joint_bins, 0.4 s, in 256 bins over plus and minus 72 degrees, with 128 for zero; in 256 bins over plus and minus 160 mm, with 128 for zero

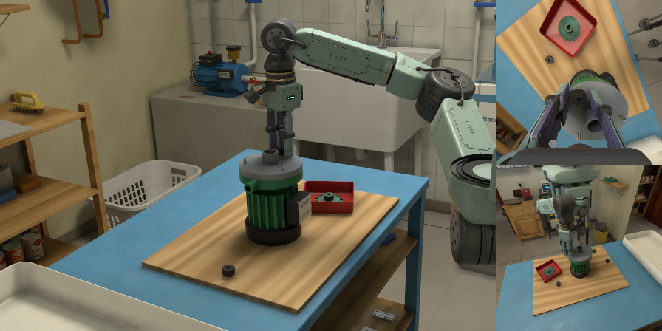R joints 74 109 -73 83 -72 109 -38, 688 -260 205, 0 0 -100, -79 61 0, 35. Torso joints 581. Base. Camera 170 943 676, 42 -83 -37, -90 -43 -6

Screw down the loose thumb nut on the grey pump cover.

128 129 127 128 129 127 36 74 127 128 128 128
